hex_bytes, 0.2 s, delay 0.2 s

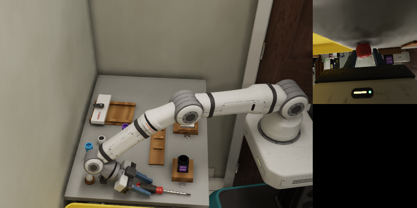R -30 1239 877, 83 54 -10, 12 -1 99, 45. Camera 1262, 0 68 73, 100 0 0

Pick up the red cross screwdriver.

8087FC8037E881A7EEF39
